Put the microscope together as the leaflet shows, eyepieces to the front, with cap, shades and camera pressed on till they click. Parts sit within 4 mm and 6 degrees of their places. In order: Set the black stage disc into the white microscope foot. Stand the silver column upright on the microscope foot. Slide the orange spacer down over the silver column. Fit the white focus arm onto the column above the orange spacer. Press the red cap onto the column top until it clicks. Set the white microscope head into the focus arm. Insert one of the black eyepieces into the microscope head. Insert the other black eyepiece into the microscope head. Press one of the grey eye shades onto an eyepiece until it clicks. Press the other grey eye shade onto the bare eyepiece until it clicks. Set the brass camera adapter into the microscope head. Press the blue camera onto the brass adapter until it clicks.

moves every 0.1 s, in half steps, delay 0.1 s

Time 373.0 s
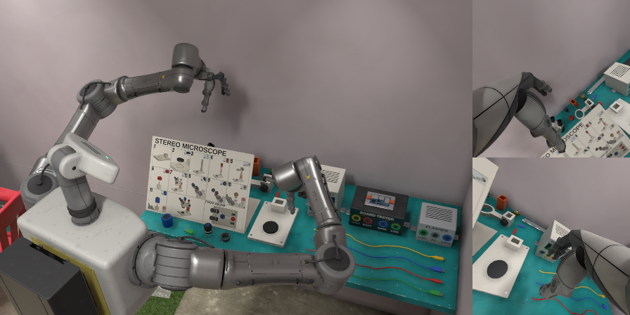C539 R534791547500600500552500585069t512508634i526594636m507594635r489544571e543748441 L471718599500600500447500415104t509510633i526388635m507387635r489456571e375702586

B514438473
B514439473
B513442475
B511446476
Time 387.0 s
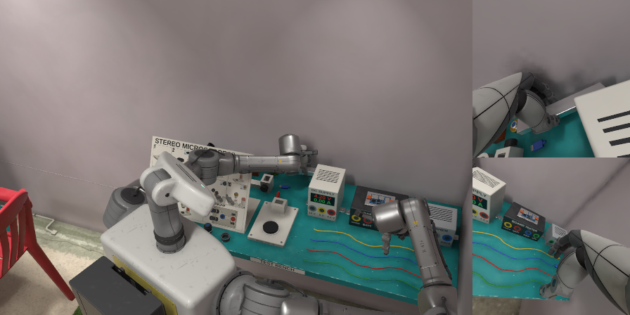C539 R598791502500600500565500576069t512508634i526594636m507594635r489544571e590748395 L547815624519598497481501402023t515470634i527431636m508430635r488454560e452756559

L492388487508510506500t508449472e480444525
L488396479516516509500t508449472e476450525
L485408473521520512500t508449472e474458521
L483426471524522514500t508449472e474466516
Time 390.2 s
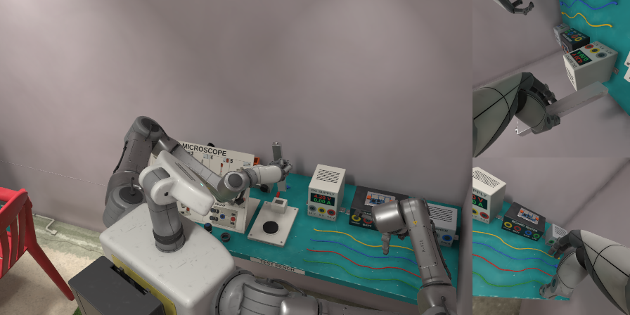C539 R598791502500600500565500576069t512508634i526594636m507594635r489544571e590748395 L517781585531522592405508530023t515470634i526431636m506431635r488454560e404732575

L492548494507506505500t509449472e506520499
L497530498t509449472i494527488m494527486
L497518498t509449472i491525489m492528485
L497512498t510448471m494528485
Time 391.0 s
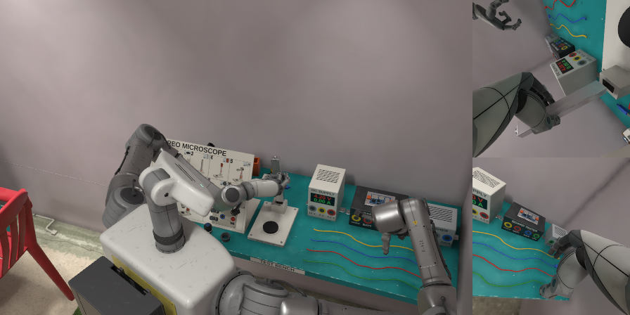C539 R598791502500600500565500576069t512508634i526594636m507594635r489544571e590748395 L516792584534519592406504534023t515470634i524431636m504431635r488454560e404739574

Lt509449472i495527488
Lt509448472i497528488m506522489
Lt509449472i501530487
Lt508450472i505533485
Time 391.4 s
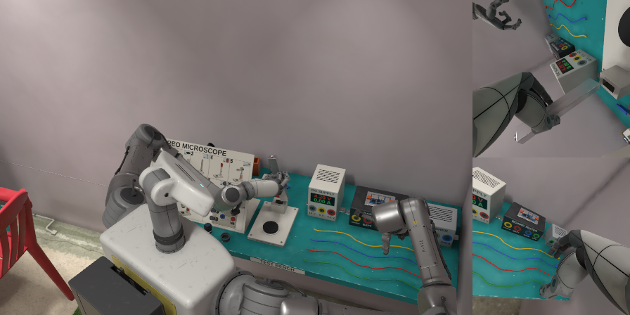C539 R598791502500600500565500576069t512508634i526594636m507594635r489544571e590748395 L516792584534519592406504534022t515470634i516430635m500432635r488454560e404739574

Lt507450473i503532486
L500498500t507449472i498529487m504524487
L502498501t507449472
Lt506449472m505523488
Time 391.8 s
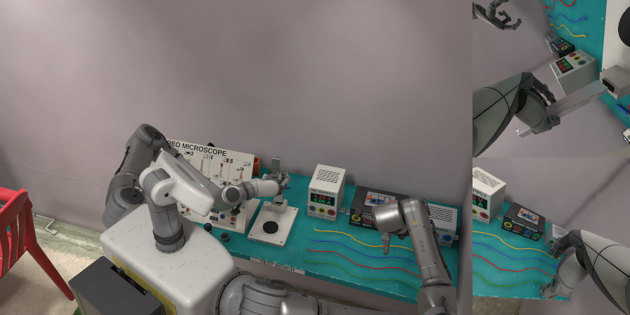C539 R598791502500600500565500576069t512508634i526594636m507594635r489544571e590748395 L516792585534519592406504534023t515470634i524431636m499432635r488454560e404739574

Lt506449472
Lt506449472m504524487
Lt506449472i495527488m494526486
L498498499502500501500t506449472i495526489
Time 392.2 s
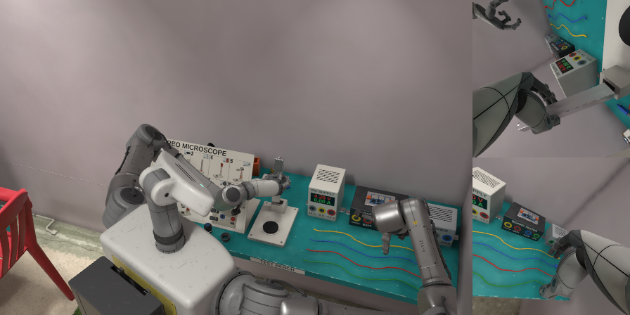C539 R598791502500600500565500576069t512508634i526594636m507594635r489544571e590748395 L516792585534519592406504534023t515470634i526432635m511430635r488454560e404739574

L499500497503502507500t506449472
L499502497502504511500t506449472i496527488m502525487
L499502497502504511500t506449472i498530487m503524488
L499502497502502508500t505449472i498529487
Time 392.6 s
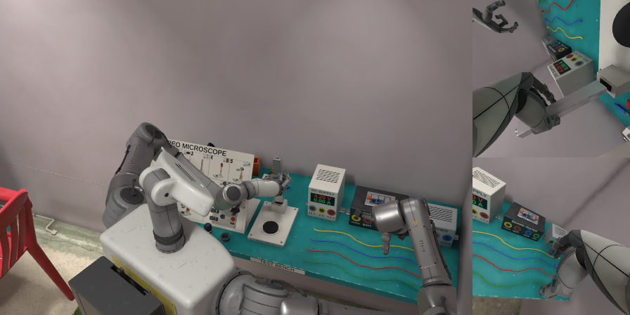C539 R598791502500600500565500576069t512508634i526594636m507594635r489544571e590748395 L516793585535519592407498536023t515470634i527431636m498432634r488454560e405738574

L498498499501500506500t505448472i493526489
Lt505449472i494527488
Lt505449473i499530487
Lt504449473
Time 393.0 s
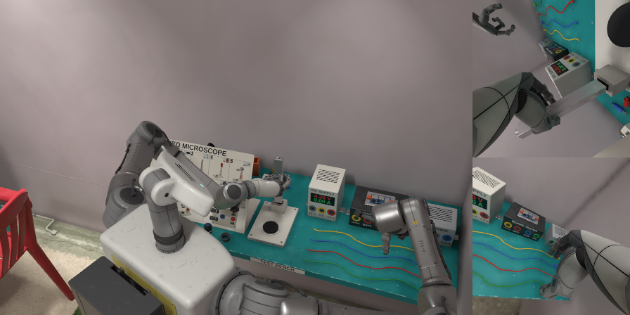C539 R598791502500600500565500576069t512508634i526594636m507594635r489544571e590748395 L517794585535520592407495536023t515470634i521430636m502431635r488454560e405737575

Lt504449473
Lt504449472i493525489
L498498496500502500500t504448472
Lt504448472m502525487
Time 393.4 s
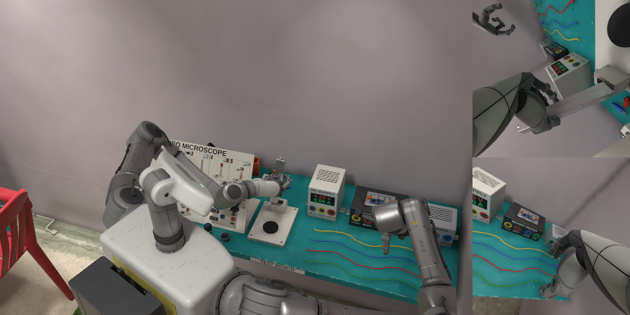C539 R598791502500600500565500576069t512508634i526594636m507594635r489544571e590748395 L517794585535520592407495537023t515471634i530433635m504431635r488454560e405737575

L498498499501502498500t504448472
L497498501t504448472i492525489
L498498499501502498500t504448472i492526489
L497498498499504497500t504448472i493526488
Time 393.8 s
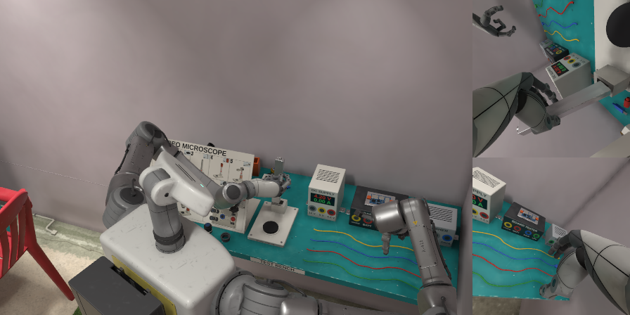C539 R598791502500600500565500576069t512508634i526594636m507594635r489544571e590748395 L516794585536520591408495538023t515471634i528432636m502431635r488454560e405737575

L497500498t504448472i494528488
Lt504448472
Lt504448472i489525489
Lt504447472
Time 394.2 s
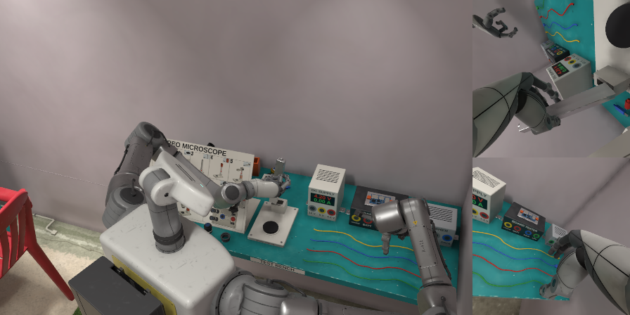C539 R598791502500600500565500576069t512508634i526594636m507594635r489544571e590748395 L516794585538519590408497539023t515472634i534435635m502431635r488454560e404737574

L498500499t504447471i491526488m504525486
L498504499t503448472i503530487
L498508499t503449472m504523487
L499508497t503448472i499529487m503523488
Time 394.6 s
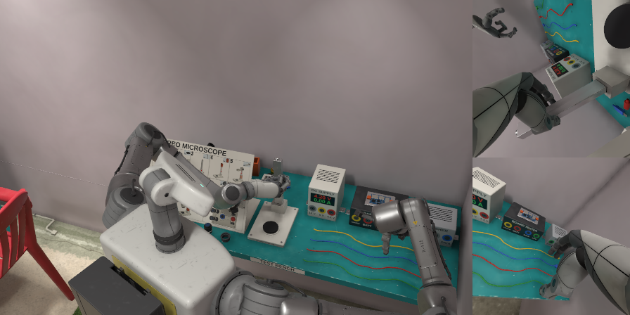C539 R598791502500600500565500576069t512508634i526594636m507594635r489544571e590748395 L516795585538519590408497539023t515471634i524431636m504432634r488454560e404738574

L497512498t502448472
L496496499t502449472m499523488
Lt502448472m503524487
Lt502448472i501529487m501523488
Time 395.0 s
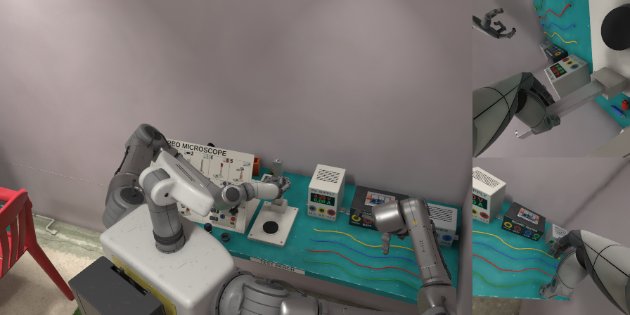C539 R598791502500600500565500576069t512508634i526594636m507594635r489544571e590748395 L517795585538519590408497539023t515471634i521432635m509432634r488454560e404739574

Lt502448472m496521490
Lt501448472m499522489
Lt501448472i496528487
L496498499t501448472i495527488
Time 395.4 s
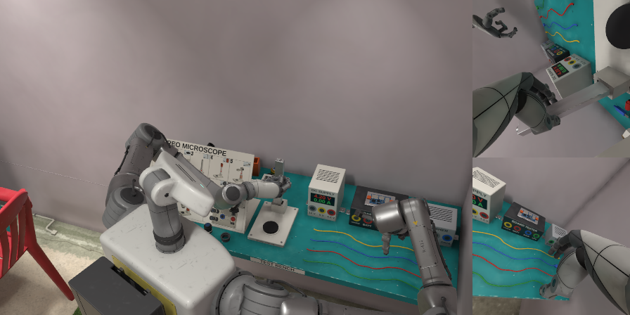C539 R598791502500600500565500576069t512508634i526594636m507594635r489544571e590748395 L517795584538519590408497539023t515471634i527432636m510431635r488454560e404738574

L497496498t501448472m494521490
L499492497t502448472
L501488498t502448472i501528487m496522489
L499490497t501448472i502529487
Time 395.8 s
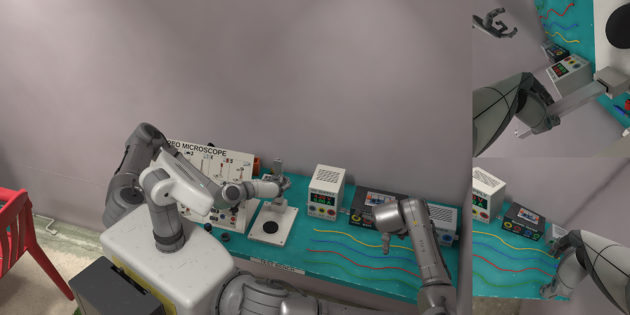C539 R598791502500600500565500576069t512508634i526594636m507594635r489544571e590748395 L517794584538520590408497539023t515471634i519431635m507431634r488454560e404738574

Lt501449472m498523489
Lt501448472i497527488m500524488
Lt501448472
Lt500448472i499528487m505524487
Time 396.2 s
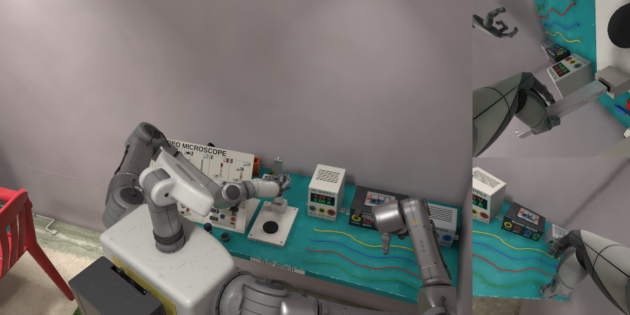C539 R598791502500600500565500576069t512508634i526594636m507594635r489544571e590748395 L517794584538520590408497539022t515471634i517431635m499433634r488454560e404738574

Lt500449472i505532486
Lt499449473i501530487
Lt499448472i493522491m494523489
L497498501503502499500t500448472i495524490
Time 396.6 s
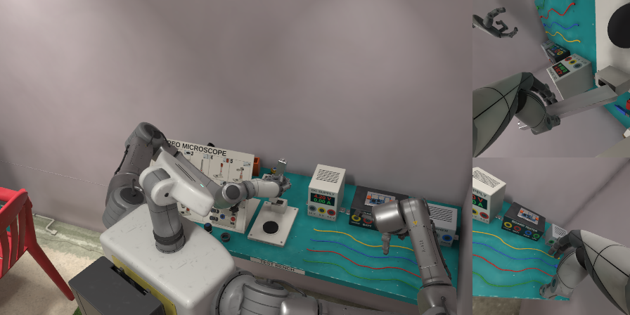C539 R598791502500600500565500576069t512508634i526594636m507594635r489544571e590748395 L517794584538520590408497539023t515471634i527433635m513431635r488454560e404738574

L494498501t500448472
Lt500449473m496524488
Lt500449473m497525488
Lt500449473i495526489
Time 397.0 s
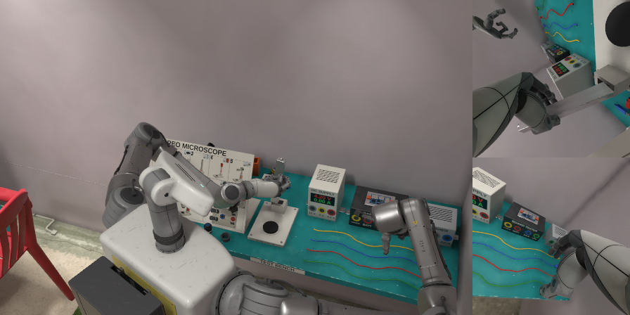C539 R598791502500600500565500576069t512508634i526594636m507594635r489544571e590748395 L516794585539519590408496540023t515470634i526432636m508430635r488454560e403738574

Lt500449473
Lt500449473
Lt500449472i498527488m496524488
L498498499t500449473
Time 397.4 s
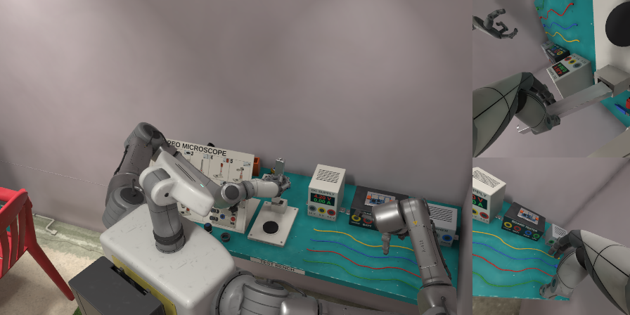C539 R598791502500600500565500576069t512508634i526594636m507594635r489544571e590748395 L516794585539519590408496540023t515470634i523432636m509431635r488454560e403738574

L499500497502498501500t500449472
L499502497t500449472i494525489m503525486
L499506497t500448473i493524490
L498508499t500448472i494525489
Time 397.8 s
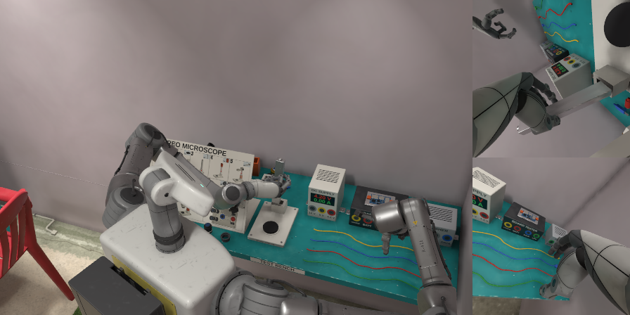C539 R598791502500600500565500576069t512508634i526594636m507594635r489544571e590748395 L517795584538518591408495539023t515471634i526432636m501431635r488454560e404738574

L498508499t499449472i497527488m504525487
L498496499t499449472
Lt499449472
Lt499448472i490522491m496524489
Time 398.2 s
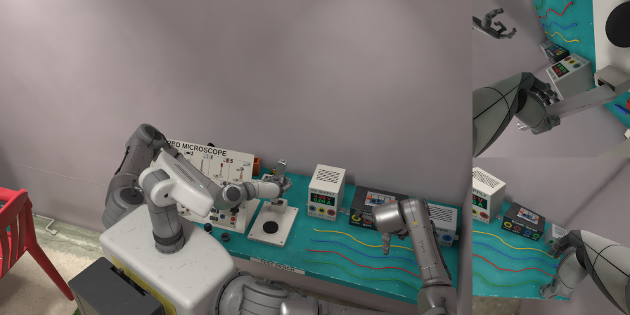C539 R598791502500600500565500576069t512508634i526594636m507594635r489544571e590748395 L517794584538518591408496539022t515471634i533434635m511430635r488454560e405739574

Lt499448472i489520492m494523489
Lt500448472i490521491m495524488
L497500498t500449473i493525489m498526487
Lt500450473
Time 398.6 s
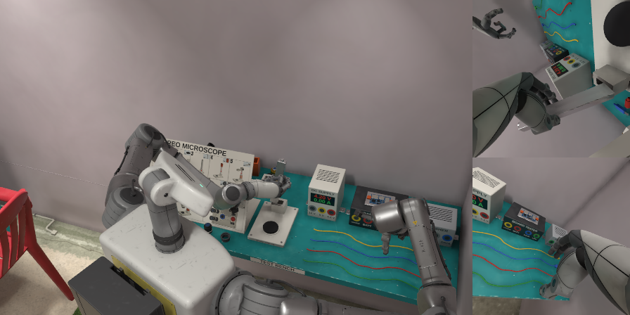C539 R598791502500600500565500576069t512508634i526594636m507594635r489544571e590748395 L517795585538518591408495539023t515470634i528432636m510430635r488454560e404739574

L498496499t500450473i495527488m497525487
L500492500t500449473i499530487m505524487
L498490499t499449473m506524487
Lt499449473i498529487
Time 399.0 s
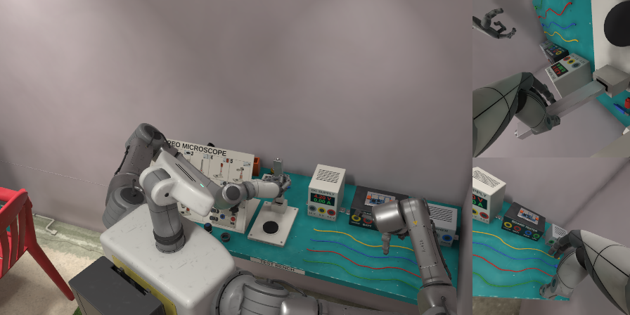C539 R598791502500600500565500576069t512508634i526594636m507594635r489544571e590748395 L517794585538518591408495539023t515471634i527432636m504431635r488454560e404739574

Lt499449473i492523490m498524488
Lt499448472m494523489
Lt499448472i495525489
Lt499449472m496524488
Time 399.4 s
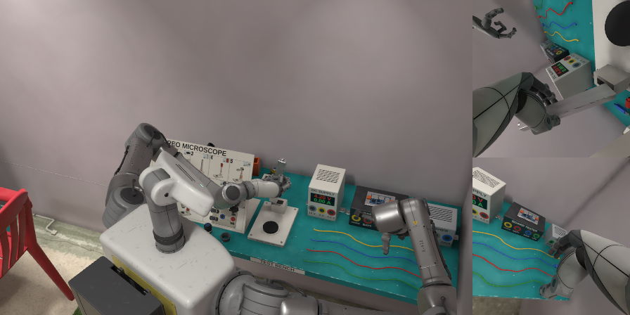C539 R598791502500600500565500576069t512508634i526594636m507594635r489544571e590748395 L517794585538518591408495539023t515471634i527433635m509430635r488454560e404738574

Lt499449473
Lt499449473i501529487
L498496499501500498500t499449472
L498492499500498493500t499449472
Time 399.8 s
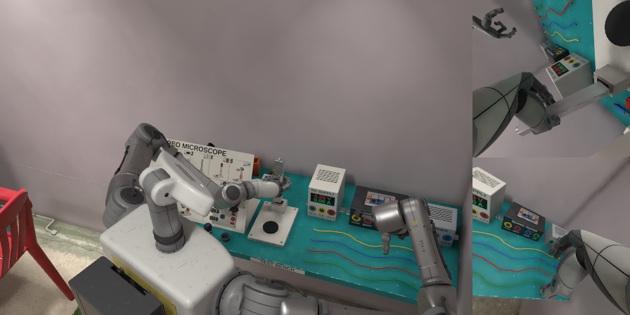C539 R598791502500600500565500576069t512508634i526594636m507594635r489544571e590748395 L517794585538518591408496539023t515471634i523432635m510431635r488454560e404738574

L498492499500496490500t499449472i497526488
L499494497498496489500t499449472i497526489
L498496496496496488500t499449472i498527488
L497496498496496488500t499449472
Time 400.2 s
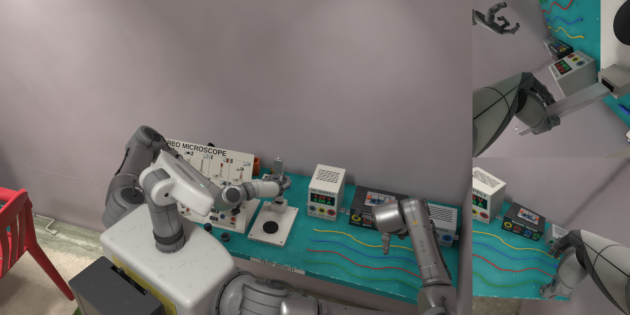C539 R598791502500600500565500576069t512508634i526594636m507594635r489544571e590748395 L517793585537517591407503537023t515471634i526432635m511431635r488454560e404741574

L498494499499496487500t499449472i493521491
L498496499499496487500t500448472i489516494m492525487
L498496499498498489500t500448472i489518493
Lt500449473i492522491
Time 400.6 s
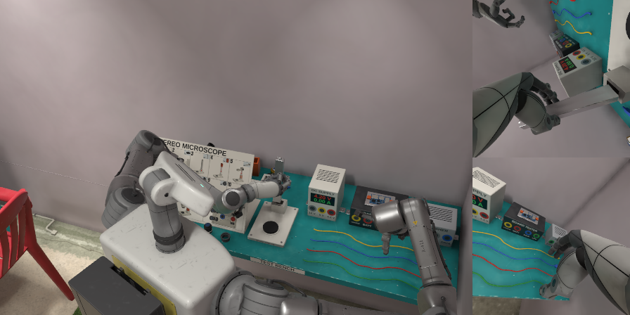C539 R598791502500600500565500576069t512508634i526594636m507594635r489544571e590748395 L517793585536515592407512534022t515470634i530433635m513430635r488454560e403745573

Lt501449473i493524490
Lt501449473
Lt501449472i492523490m493526486
Lt502449472
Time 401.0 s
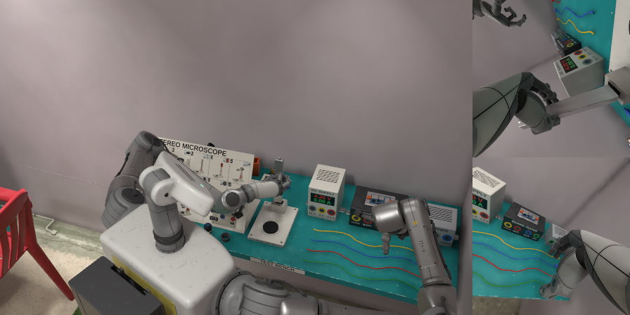C539 R598791502500600500565500576069t512508634i526594636m507594635r489544571e590748395 L517793585536515592407514534022t515470634i530433635m512430635r488454560e403746573

Lt502449473
Lt502449473i497528488m501525487
L497498498498500499500t502449473m503524488
Lt501449473
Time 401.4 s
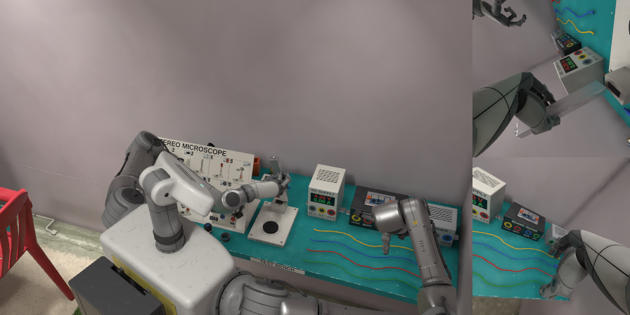C539 R598791502500600500565500576069t512508634i526594636m507594635r489544571e590748395 L517793585536515592407514534023t515470634i521431636m504431635r488454560e403746573

L497498498498500496500t501449473i500530487
Lt501449473i502531486
L498498499498500496500t500449473i500530487
Lt500448473i496526489
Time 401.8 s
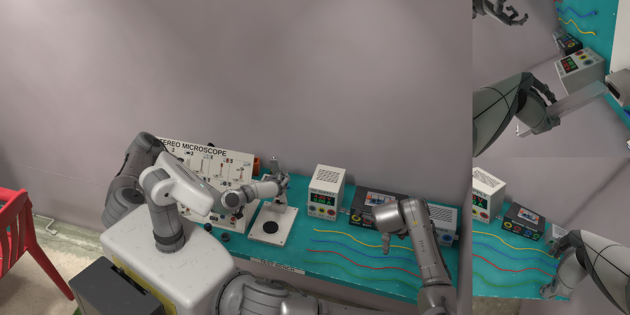C539 R598791502500600500565500576069t512508634i526594636m507594635r489544571e590748395 L517793585536516592407516534023t515471634i525432636m499432634r488454560e403746573

L497498498t500448472i497527488
Lt499448472m506524487
Lt499448473i496526489
L498500499t499449472i498528488
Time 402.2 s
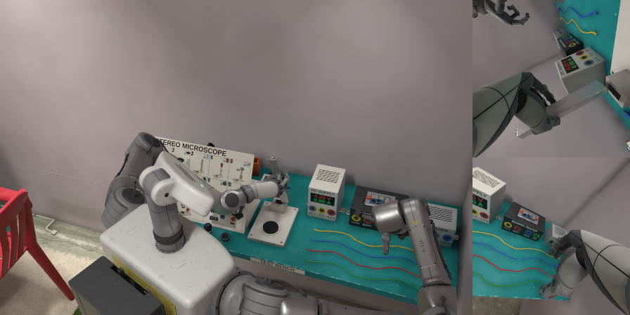C539 R598791502500600500565500576069t512508634i526594636m507594635r489544571e590748395 L516793585536516592407517534023t515471634i523431636m502432635r488454560e402747573

L498504499t498449472i497527488m502524487
L498506499t498448472i493523490e507502500
L498508499t499448472i490519492e507502500
L497512498t499447472m498524488e506506499
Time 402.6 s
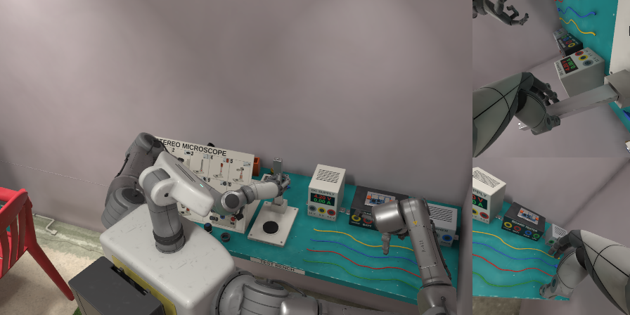C539 R598791502500600500565500576069t512508634i526594636m507594635r489544571e590748395 L517794585536516592407517534023t515471634i529434635m508431635r488454560e403747573

L498496499t499448472i494522490
L500488500t499448473i495524490
Lt499448473m494523489
Lt499448472i495523490
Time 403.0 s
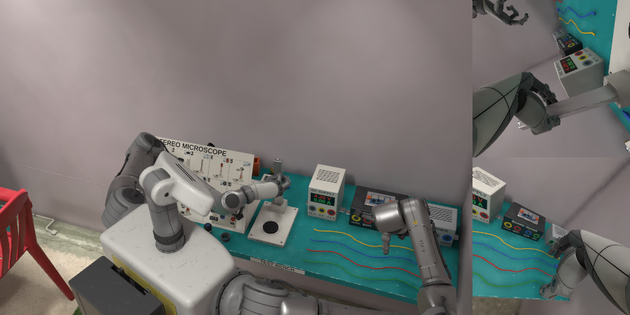C539 R598791502500600500565500576069t512508634i526594636m507594635r489544571e590748395 L517794585536516592407517534023t515471634i526433635m512431635r488454560e403747573

Lt499448472i496524489m494523488
Lt499448472
L498496499t497453477i496521491m499522489
L497494498t495459482i498519493m505519491
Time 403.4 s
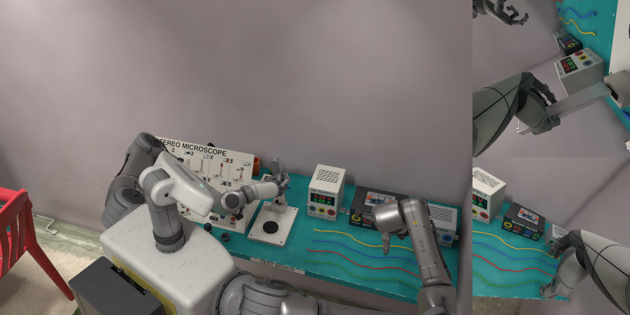C539 R598791502500600500565500576069t512508634i526594636m507594635r489544571e590748395 L517794585536516592407517534023t515471634i525432635m500432634r488454560e403747573

L497492498t493464485i498517494m504517492
L498490499t492466487i497514495m499515493
L498492499t492469488i497512496m498514494
Lt491470489
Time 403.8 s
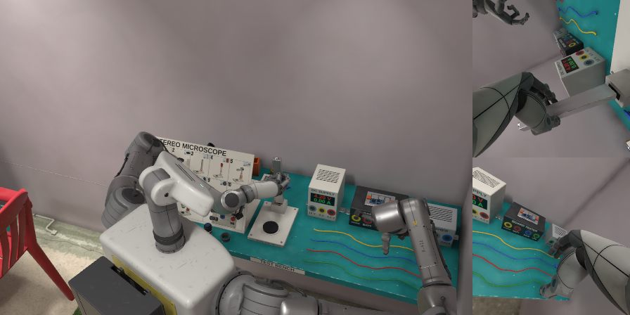C539 R598791502500600500565500576069t512508634i526594636m507594635r489544571e590748395 L516793585536516592407517534024t515471634i527433635m507430635r488454560e403746573

Lt491471490i497512496
Lt491472490i497512496m499514494
Lt491473491i497511497m500513495
Lt491473491
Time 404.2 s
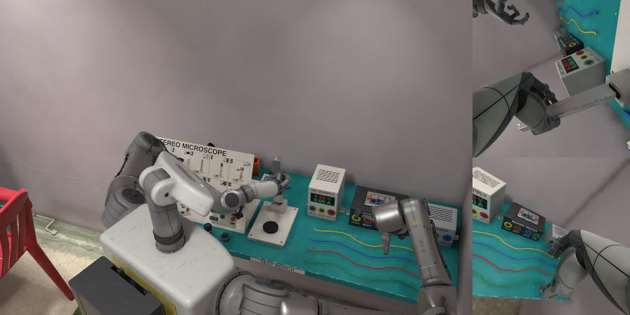C539 R598791502500600500565500576069t512508634i526594636m507594635r489544571e590748395 L516793585536516592407517534024t515471633i527432635m507430635r488454560e402746573

Lt491473491
L498496499t492474491
Lt492474491i498511496
Lt492474491
Lt492474492
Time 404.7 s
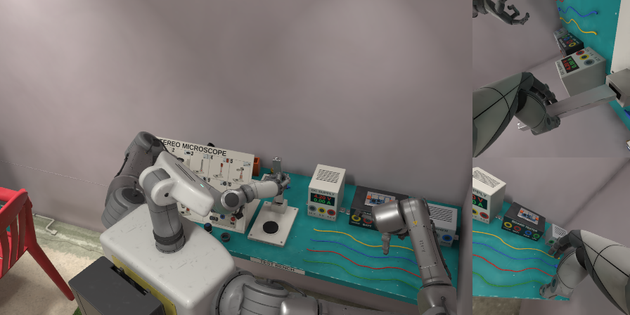C539 R598791502500600500565500576069t512508634i526594636m507594635r489544571e590748395 L516793585536516592407517534024t515471633i526432636m508430635r488454560e402746573

L498496499500502500500t492474492
L498496499499504502500t492474492
L498498499499506504500t492474491
L498498499499506504500t492474491
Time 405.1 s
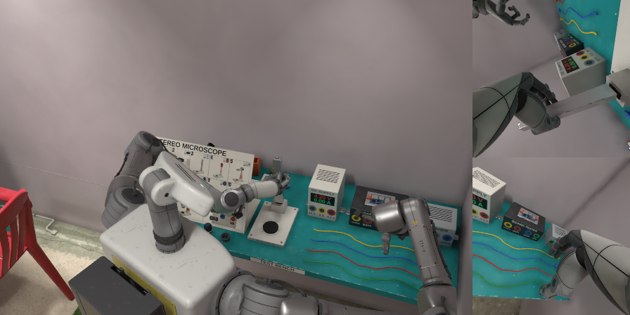C539 R598791502500600500565500576069t512508634i526594636m507594635r489544571e590748395 L517793585538517591408517535024t515472634i527432635m508430635r488454560e402745573

L498498499499504504500t492474491
Lt492474492
L499496497500502500500t492474492
L499496497500502500500t492474492
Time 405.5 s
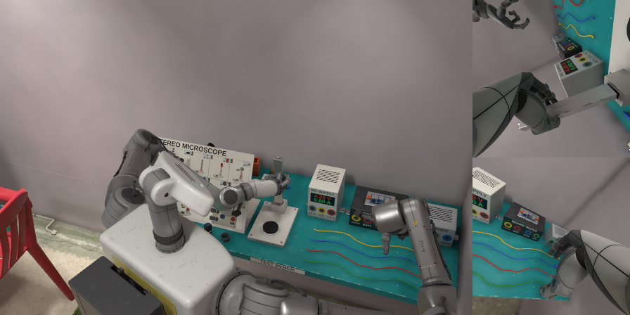C539 R598791502500600500565500576069t512508634i526594636m507594635r489544571e590748395 L517793585540518590408514538024t515472634i527432635m508430635r488454560e401744573

Lt492474491
Lt492474491i498510497
Lt492474491
Lt492474492
Lt492474492
Lt492474492
L499498502t493474492
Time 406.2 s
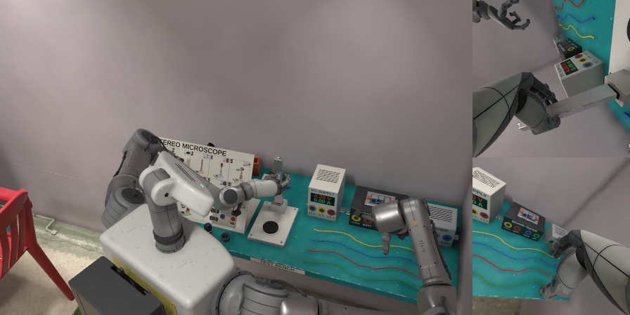C539 R598791502500600500565500576069t512508634i526594636m507594635r489544571e590748395 L517793585541518590409514538024t515472634i527432635m508430635r488454560e401743573

Lt493474492
Lt493474492
L498498499t493474492
L498500499t493474492
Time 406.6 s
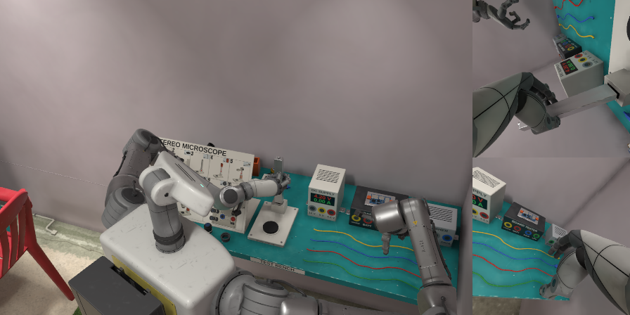C539 R598791502500600500565500576069t512508634i526594636m507594635r489544571e590748395 L517793585541518590409514538024t515472634i527432635m508430635r488454560e401743573

L498502499t493474491
L498504499t493474491
L497504498t493474491
L497506498t493474492
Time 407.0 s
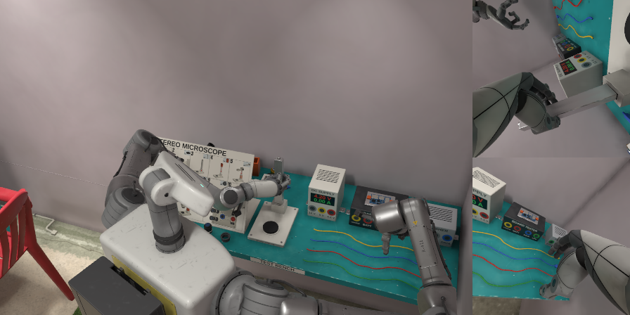C539 R598791502500600500565500576069t512508634i526594636m507594635r489544571e590748395 L517794585541518590409514538024t515471634i527432636m508430635r488454560e401744573

L498506499t493474492
L498506499t493474492
L497508498t493474491
L498508496t493474491m498513494
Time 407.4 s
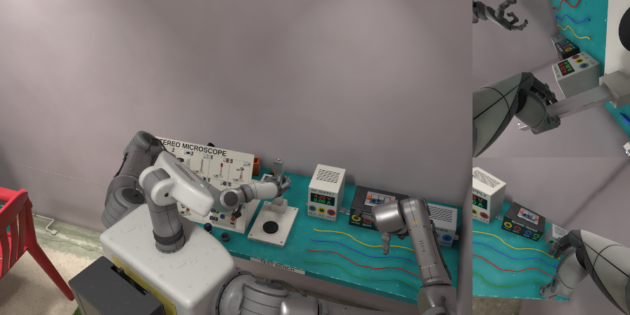C539 R598791502500600500565500576069t512508634i526594636m507594635r489544571e590748395 L517796585541518590409514538024t515471634i527432636m508430635r488454560e401746573

L498508496503500499500t494474491
L497508498t494474492
L497510498t494474492
L499510497t494474492
